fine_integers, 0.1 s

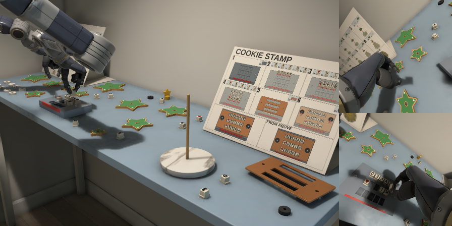R 406 54 87, -7 9 -99, 100 1 -7, 3, tips 15 34 124, 16 60 125, 6 45 63, -10 42 56, -22 41 51. L 468 320 87, 2 3 -100, -100 -1 -2, 13, tips 15 -27 125, 16 -67 125, 7 -43 74, -10 -40 66, -21 -39 60. Base. Camera -246 -1144 473, 65 67 -34, 72 -70 0
40643,5439,8746,-21352,-21506,-205,298,1538,3420,12380,1635,5953,12508,629,4481,6301,-988,4246,5591,-2167,4136,5078,46787,32041,8722,-22046,21879,119,1338,1486,-2676,12474,1552,-6681,12517,651,-4346,7412,-998,-4032,6614,-2145,-3862,5971,0,0,0

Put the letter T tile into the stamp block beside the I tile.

39478,9172,7888,-21283,-21395,-344,39,1729,4983,11827,1860,4441,11922,627,4482,6290,-999,4268,5561,-2093,4050,5145,46794,32063,8751,-22036,21836,145,1287,1474,-2684,12475,1538,-6664,12467,644,-4281,7377,-1008,-4064,6522,-2120,-3858,5979,-1,24,2
